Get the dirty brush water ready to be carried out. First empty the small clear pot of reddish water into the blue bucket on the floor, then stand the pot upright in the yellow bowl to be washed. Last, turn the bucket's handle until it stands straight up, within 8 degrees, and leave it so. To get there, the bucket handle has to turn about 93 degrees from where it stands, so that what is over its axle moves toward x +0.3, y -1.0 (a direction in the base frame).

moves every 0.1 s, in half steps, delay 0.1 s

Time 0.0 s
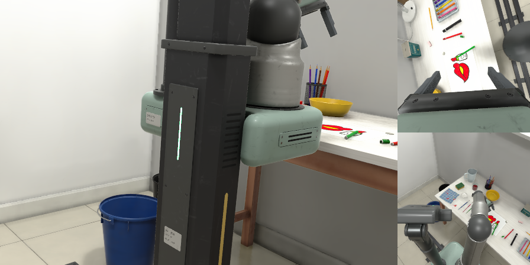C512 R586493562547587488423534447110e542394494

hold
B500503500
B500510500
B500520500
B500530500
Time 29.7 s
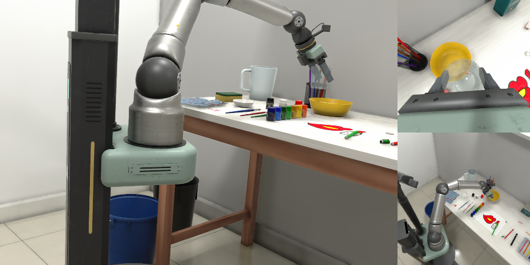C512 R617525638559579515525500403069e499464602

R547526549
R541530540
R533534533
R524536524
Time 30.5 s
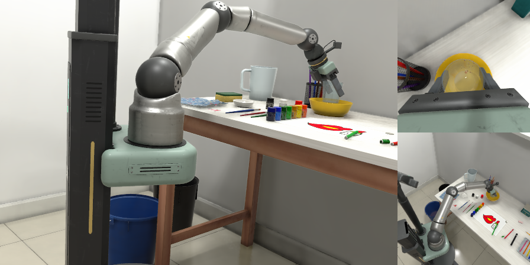C512 R630539652559579515525500403069e513481608

R503524501
R500520500
R500518500
R500516500
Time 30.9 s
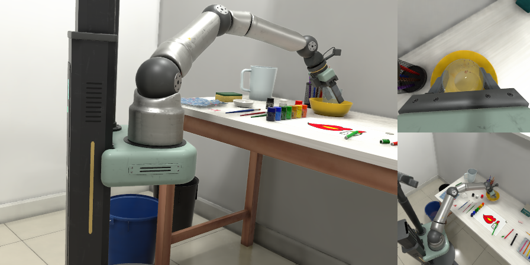C512 R630544652559579515525500403069e513482609

R500514500
R500510500
hold
R500502500
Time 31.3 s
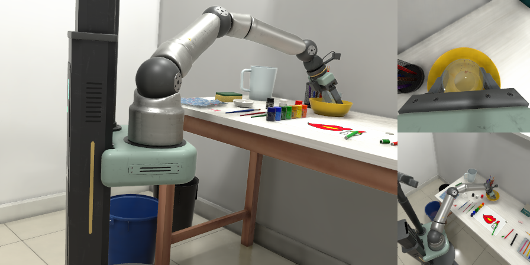C512 R631547652559579515525500403070e513483609

hold
hold
R500502500500500500521
hold
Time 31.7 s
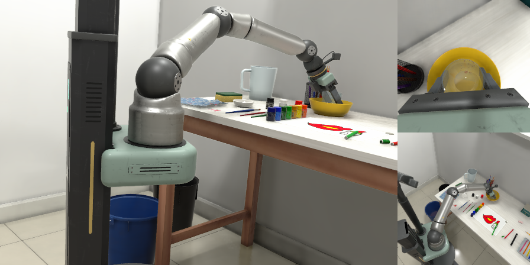C512 R631547652559579515525500403069e513483609

hold
hold
R498496501
R496492500
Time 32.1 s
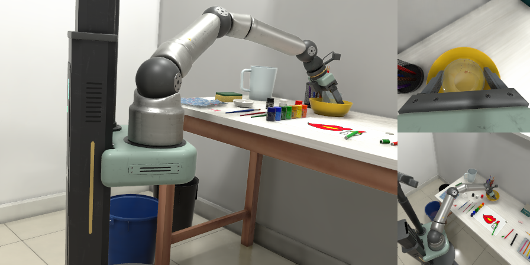C512 R631547652559579515525500403090e513483609

R492482497
R487472495
R480462490
R472452487
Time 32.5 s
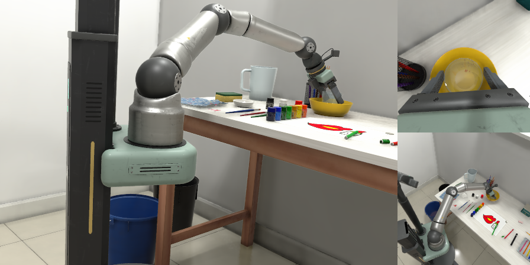C512 R628542651559579515525500403090e510479609

R461446483
R454442477
R449444471
R444446466e446442470
